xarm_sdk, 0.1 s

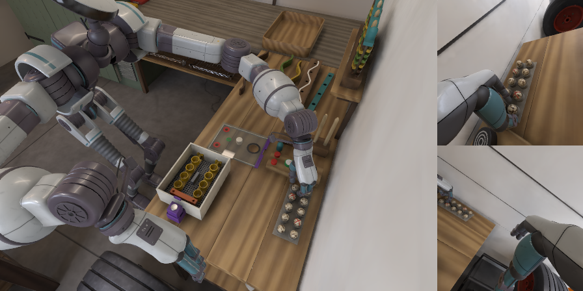R 750 -484 284, -1 0 -100, 100 0 -1, 119, tips 21 -14 152, 30 130 154, 6 130 155. L 965 -32 38, -2 4 -100, -71 70 4, 19, tips 21 -31 153, 23 -85 155, 9 -54 93. Base. Camera 930 -586 880, -29 56 -78, 90 44 -2
right.set_servo_cartesian([750.5, -484.1, 283.6, -179.5, 0.3, 90.1])
right.set_gripper_position(850)
right.move_thumb(21.3, -13.6, 151.9)
right.move_index(29.9, 129.6, 153.6)
right.move_middle(5.8, 130.3, 154.5)
left.set_servo_cartesian([964.7, -32.0, 37.7, 177.5, 0.7, -134.9])
left.set_gripper_position(135)
left.move_thumb(21.4, -30.6, 153.1)
left.move_index(22.8, -85.4, 154.9)
left.move_middle(8.6, -54.4, 93.1)
base.move(0.0, 0.0, 0.0)

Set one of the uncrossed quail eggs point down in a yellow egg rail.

right.set_servo_cartesian([750.5, -484.3, 283.6, -179.5, 0.3, 90.1])
right.move_thumb(21.2, -13.5, 151.9)
right.move_middle(5.7, 130.2, 154.5)
left.set_servo_cartesian([964.4, -31.3, 37.8, 177.6, 0.8, -134.8])
left.set_gripper_position(128)
left.move_thumb(21.5, -32.6, 153.1)
left.move_index(22.7, -83.5, 154.9)
left.move_middle(7.8, -54.4, 93.1)
base.move(-0.1, -0.1, 0.0)
